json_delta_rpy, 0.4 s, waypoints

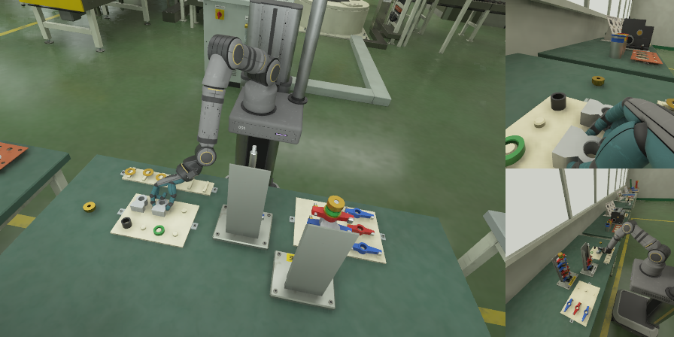R 554 -225 24, 64 -1 -77, 1 -100 2, 18, tips 13 18 104, 13 61 105, 6 37 62. Base. Camera 1080 92 721, -75 -6 -66, -17 98 10

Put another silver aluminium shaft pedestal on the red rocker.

{"arm": {"position": {"x": 0.0, "y": 0.0, "z": 6.0}, "rotation": {"roll": -0.3, "pitch": -0.4, "yaw": -0.5}, "grip": 0.00, "thumb": {"thumb_x": 0.3, "thumb_y": 10.3, "thumb_z": -1.6}, "index": {"index_x": 0.7, "index_y": -9.4, "index_z": -1.7}, "middle": {"middle_x": 0.0, "middle_y": 0.0, "middle_z": -5.7}}, "base": {"forward": 0.1, "left": 0.4, "turn_left": 0.0}}
